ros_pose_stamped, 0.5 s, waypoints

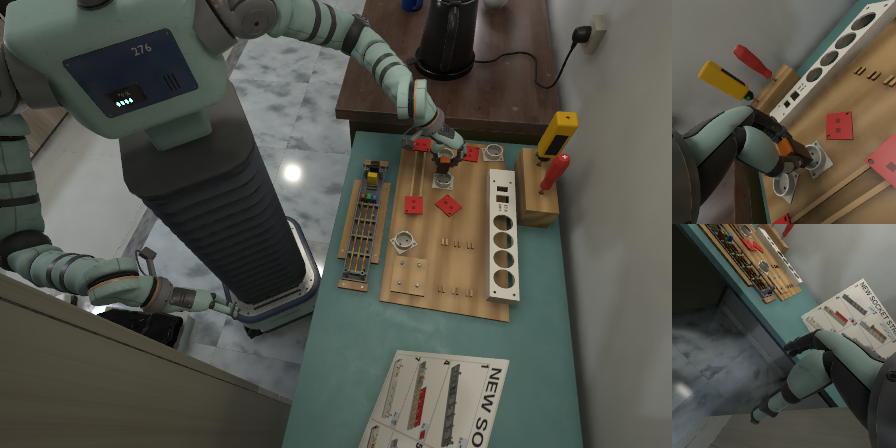R 438 -50 109, 0 0 -100, 47 88 0, 81, tips 13 -10 103, 18 89 104, 3 90 105. L 307 568 103, -3 0 -100, -54 -84 1, 23, tips 13 -22 104, 17 -57 105, 4 -57 105. Base. Camera 769 163 819, -50 12 -86, 38 92 -9
right_pose: {position: {x: 0.4383, y: -0.0499, z: 0.1088}, orientation: {x: 0.243, y: 0.970, z: 0.001, w: 0.001}}
right_gripper: {position: 0.0806}
right_thumb: {thumb_x: 0.0126, thumb_y: -0.0104, thumb_z: 0.1033}
right_index: {index_x: 0.0178, index_y: 0.0890, index_z: 0.1043}
right_middle: {middle_x: 0.0034, middle_y: 0.0896, middle_z: 0.1053}
left_pose: {position: {x: 0.3069, y: 0.5682, z: 0.1034}, orientation: {x: 0.960, y: -0.279, z: -0.013, w: 0.003}}
left_gripper: {position: 0.0227}
left_thumb: {thumb_x: 0.0127, thumb_y: -0.0217, thumb_z: 0.1043}
left_index: {index_x: 0.0175, index_y: -0.0568, index_z: 0.1053}
left_middle: {middle_x: 0.0038, middle_y: -0.0573, middle_z: 0.1054}
base: {forward: 0.0000, left: 0.0000, turn_left: 0.000}

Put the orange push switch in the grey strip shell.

right_pose: {position: {x: 0.4387, y: -0.0501, z: 0.1086}, orientation: {x: 0.243, y: 0.970, z: 0.001, w: 0.001}}
right_thumb: {thumb_x: 0.0126, thumb_y: -0.0103, thumb_z: 0.1033}
left_pose: {position: {x: 0.2596, y: 0.4054, z: 0.0949}, orientation: {x: 0.956, y: -0.286, z: -0.063, w: 0.023}}
left_gripper: {position: 0.0080}
left_thumb: {thumb_x: 0.0143, thumb_y: -0.0403, thumb_z: 0.0985}
left_index: {index_x: 0.0176, index_y: -0.0435, index_z: 0.1015}
left_middle: {middle_x: 0.0036, middle_y: -0.0503, middle_z: 0.1032}
